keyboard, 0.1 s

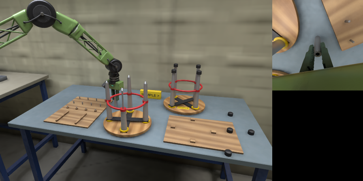R -147 528 1148, 0 100 0, -85 0 52, 20. Base. Camera 584, -1 37 93, 100 2 0

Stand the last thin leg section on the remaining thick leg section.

> r10 x20
